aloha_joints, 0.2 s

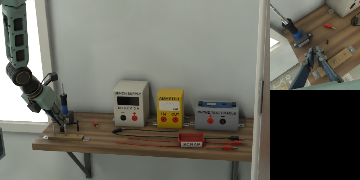R joints 6 49 14 119 -139 30 -29, 590 -5 43, 57 -16 -81, -27 -96 0, 9. Torso joints 413. Base. Camera -754 -712 664, 90 28 -33, 29 -96 -4
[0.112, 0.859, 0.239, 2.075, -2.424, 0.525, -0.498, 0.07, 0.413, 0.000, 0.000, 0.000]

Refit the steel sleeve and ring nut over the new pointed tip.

[0.092, 0.796, 0.222, 2.090, -2.371, 0.480, -0.532, 0.04, 0.413, 0.000, 0.000, 0.000]
